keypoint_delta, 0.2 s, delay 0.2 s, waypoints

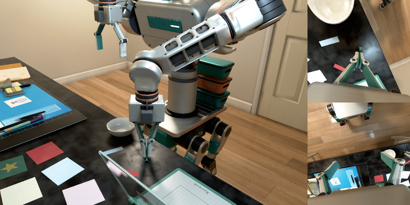R -166 265 995, 0 100 0, 69 0 -72, 144. L -18 478 645, -1 100 0, 100 1 3, 1. Camera 1244, 0 43 90, 100 -1 0

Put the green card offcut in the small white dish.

R500500499499500499499500500 L481448526495501497505501505
